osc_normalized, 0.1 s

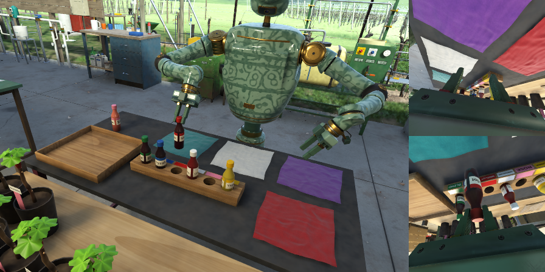R 515 -201 206, 57 1 -82, -2 100 0, 26. L 413 315 160, 16 -55 -82, 96 28 0, 59. Base. Camera 1360 300 666, -80 -36 -48, -44 90 5

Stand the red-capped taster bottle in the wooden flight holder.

[0.096, 0.094, 0.001, 0.010, 0.000, 0.023, 0.67, 0.000, 0.000, 0.000, 0.000, 0.000, 0.000, -0.08, 0.000, 0.000, 0.000]
